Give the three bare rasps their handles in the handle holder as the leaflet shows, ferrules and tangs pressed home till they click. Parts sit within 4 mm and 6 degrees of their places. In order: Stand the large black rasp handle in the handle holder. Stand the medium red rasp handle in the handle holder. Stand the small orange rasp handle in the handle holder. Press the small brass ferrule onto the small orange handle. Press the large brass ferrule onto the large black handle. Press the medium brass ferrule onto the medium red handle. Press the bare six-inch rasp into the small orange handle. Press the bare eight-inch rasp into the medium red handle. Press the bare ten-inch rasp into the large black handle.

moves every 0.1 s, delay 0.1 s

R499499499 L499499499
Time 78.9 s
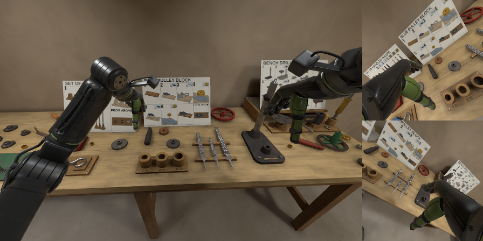C535 R565553327500600501496499600096t515488623i521606624m504606625r487607622l472604602e620556284 L460575363500600500503500400096t515512623i521394624m504394625r487393622l472396602e416575301

hold
Li501500500r500511501l500502501
Li502500500m501500500r500542494l502524507
Li502500500m502500500r502563467l506554496
Lr503549448l507560468
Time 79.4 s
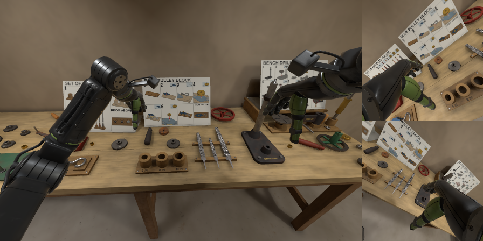C535 R565553327500600501496499600096t515488623i521606624m504606625r487607622l472604602e620556284 L460575363500600500503500400096t515512623i523395624m505394625r488439612l474425609e416575301

Ll505537455
Ll501510466
hold
Rt500501500i500499500m500499500r500499500l500499500 Lr500500498l500498495
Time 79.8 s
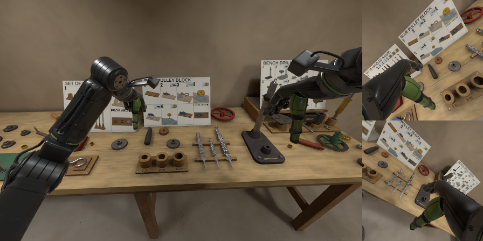C535 R565553327500600501496499600096t515488623i521606624m504606625r487607622l472604602e620556284 L460575363500600500503500400096t515512623i523394624m506394625r490460570l478462563e416575301

R504499495500501500500t500511501i500488501m500488500r500488500l500491505 Lr500499496l501499497
R512499490500503500500t500512501i500486501l500492504e510497485
R521498484500504500500t500514501i500487500m500488500r500489500e517497475 Lr500500498l500500499
R528498478500505500500t500513500i500488500m500488500r500488500l501489503 Lr500500499
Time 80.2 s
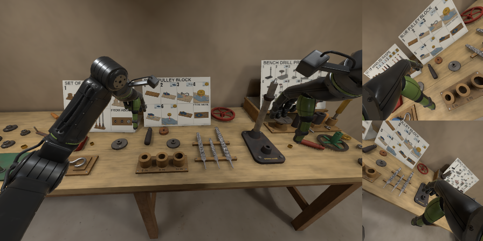C535 R571553323500600501500499600077t515501624i521591625m504594625r488594622l472594607e624555278 L460575363500600500503500400096t515512623i523394624m506394625r490460567l479461560e416574301

R533499475500507500500t500512500i500488500m500488500r500488500l500487502
R536499473500508500500t500510500i500495500m500488500r500489500l500495501
R538498472500507500500t500504500i500495500m500495500r500495500l500500499
R538498472500507499500t500503500m500496500r500496500l500499499
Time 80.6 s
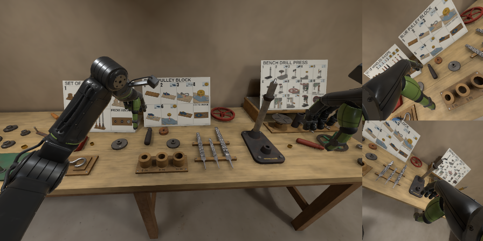C535 R587553313499600501510499599052t515513625i521581625m504580625r488581622l473585610e633555258 L460575363500600500503500400096t515512623i523394624m506394625r490460566l479461560e416574301

R535499474500508500500t500504500i500496500l500496500
R531499476500507500500t501518497i500490499m500494499
R526498480500505500500t500506499i500497499m500498499l500499500
R520498485500504500500t500495500i500503500m500501500
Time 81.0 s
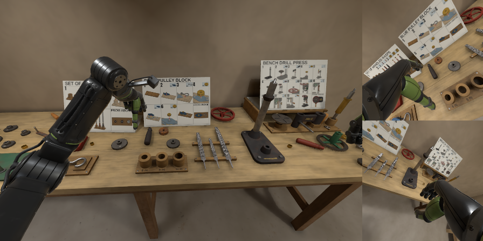C535 R601553303500600501520499598034t516525623i521572625m504575625r488579622l473581610e637551234 L460575364500600500503500400096t515512623i523394624m506394625r490460566l479461560e416575301

R512499491
R504499496500501499500
hold
hold
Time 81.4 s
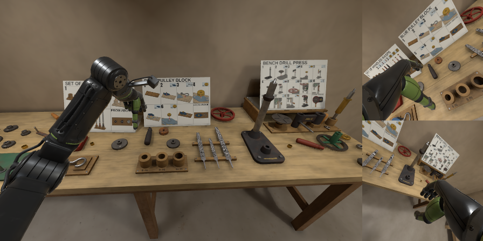C535 R604553301500600501522499597048t515515624i521578625m504578625r488579622l473581609e636550229 L460575364500600500504500400096t515512623i523394624m506394625r490460566l479461560e416575301

hold
hold
R498498498
R498497498
hold
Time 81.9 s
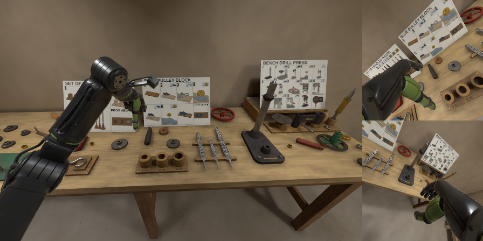C535 R604552301500600501522499597048t515515624i521578625m504578625r488579622l473581609e636550229 L460575364500600500503500400096t515512623i523394624m506394625r490460566l479461560e416575301

hold
hold
B503498501
B512494502
B525488504
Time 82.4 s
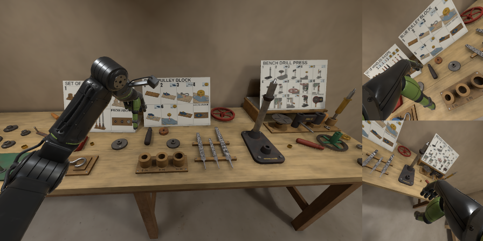C535 R604552301500600501522499597048t515515624i521578625m504578625r488579622l473581609e637550231 L460574364500600500503500400096t515512623i523394624m506394625r490460566l479461560e417575303

B537482505
B546478507
B552475508
B554474508
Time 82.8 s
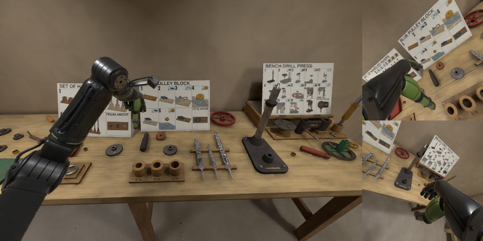C535 R604553301500600501522499597048t515515624i521578625m504578625r488579622l473581609e636550230 L460575364500600500503500400096t515512623i523394624m506394625r490460566l479461560e416575301

B552475508
B547478508
B539482506
B528487504
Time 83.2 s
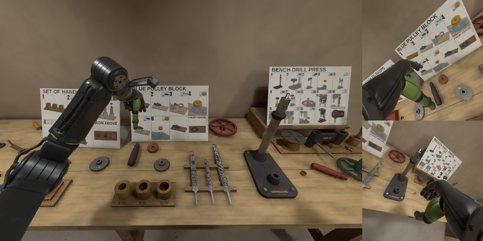C535 R604553300500600501522499597048t515515624i521578625m504578625r488579622l473581609e636550230 L459575363500600499503499400096t515512623i523394624m506394625r490460566l479461560e415574302

B515493502
hold
hold
hold
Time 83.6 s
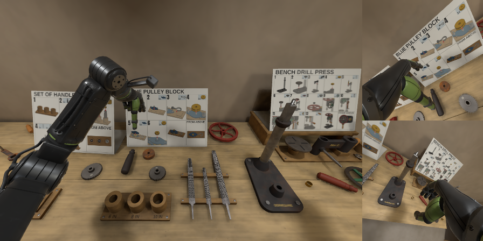C535 R604552300500600501522499597048t515515624i521578625m504578625r488579622l473581609e636550228 L459574362500600500503500400096t515512623i523394624m506394625r490460566l479461560e415575300

hold
hold
hold
hold
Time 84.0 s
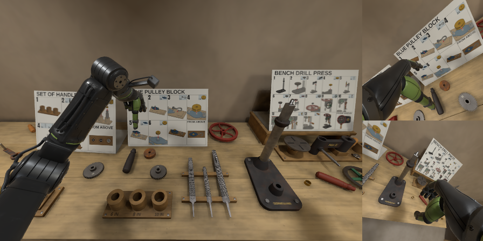C535 R604553301500600501522499597048t515515624i521578625m504578625r488579622l473581609e636550229 L460575364500600499504499400096t515512623i523394624m506394625r490460566l479461560e416574301

hold
L496502498500504500500t500495501i500507501m500506500
R499499499 L494507499500508500500t500488501i500515501m500512500
L491511499500512500500t500487501i500514501m500512500
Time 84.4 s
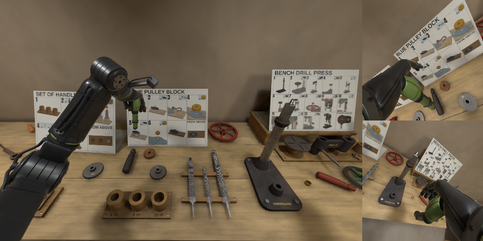C535 R604552301500600501522499597048t515515624i521578625m504578625r488579622l473581609e636550229 L459576364499600500499500400095t515509624i523400625m506398625r490460566l479461560e414576300

L489512498500515500500t500487500i501511500m500512500
L488513498500516499500t500488500i501511500m500512500
L487513498501517499500t500487500i500510500m500512500
L487514498501518500500t500494500i500501500m500502500
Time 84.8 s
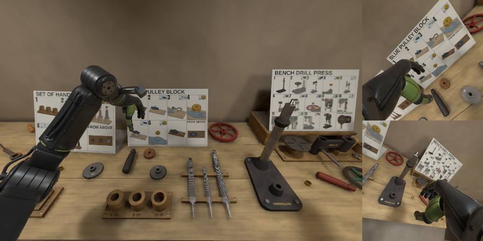C535 R604552301500600501522499597048t515515624i521578625m504578625r488579622l473581609e636550229 L455581363500600500477500403061t515492624i524417626m506414625r490460566l479461560e408580295

L487514498500517500500t501480497i499508499m500509498r500500498l500500498
L487514498500517500500t500497500i500503500m500503500r500500499l501500500
L486513498500517500500t501481497i499513499m500513498r500500498l500500498
L486513498500517499500t499507501i500499500m500500501r500500501l500500501
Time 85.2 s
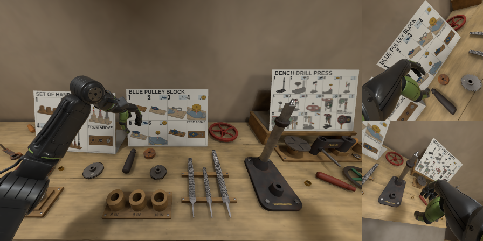C535 R604552301500600501522499597048t515515624i521578625m504578625r488579622l473581609e636550229 L449589363499600500449500414038t516477624i523425625m506424625r490460565l479461559e403584291

L487513498500518499500
L487514498500518500500
L487514498500517500500
L487514498500517500500
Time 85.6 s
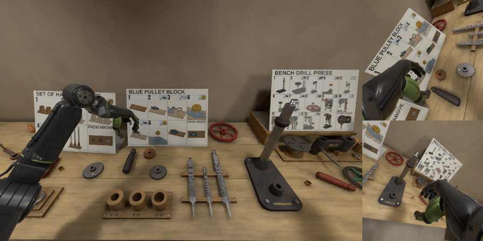C535 R604552301500600501522499597048t515515624i521578625m504578625r488579622l473581609e636550229 L443595362500600500428500430047t515484624i523422625m506422625r490460566l479461560e401585288

L487514498500517500500
L488514498500517500500
L488514498500517500500
L489515498500518500500
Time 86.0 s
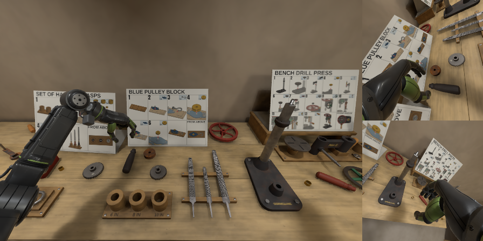C535 R604552301500600501522499597048t515515624i521578625m504578625r488579622l473581609e637550229 L438602361500600500413500451047t515485624i523422625m506422625r490460566l479461560e401586287

L490515498500518500500
L491516498500517500500
L492516498500517500500
L493516498500517500500
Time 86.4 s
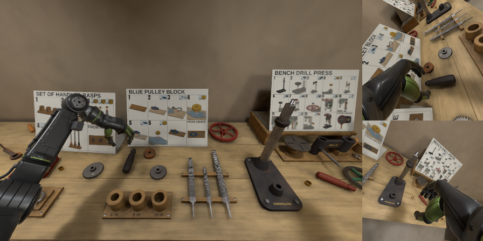C535 R604552301500600501522499597048t515515624i521578625m504578625r488579622l473581609e637550229 L434609361500600500403500476047t515485624i523422625m506422625r490460566l479461560e403585289

L495514499500515500500
L497512499500512500500
L498508499501509500500
L499504499501505500500
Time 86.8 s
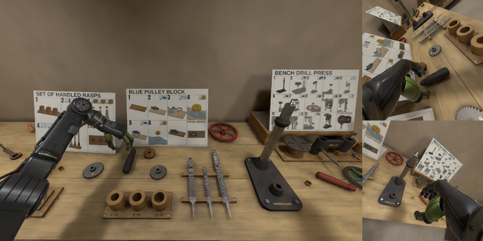C535 R604552301500600501522499597048t515515624i521578625m504578625r488579622l473581609e636550229 L433614360500600500400500493047t515485624i523422625m506422625r490460566l479461560e405584292

hold
hold
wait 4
L498498498
hold
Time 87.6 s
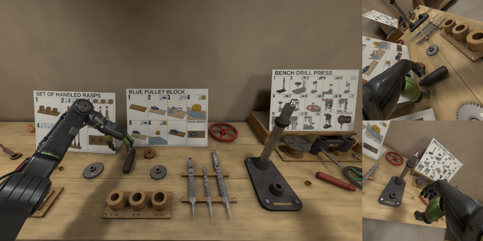C535 R604552301500600501522499597048t515515624i521578625m504578625r488579622l473581609e636550229 L433615360500600500400500496047t515485624i523422625m506422625r490460566l479461560e405584292

hold
hold
L507507498499501500500
L515516496498502500500
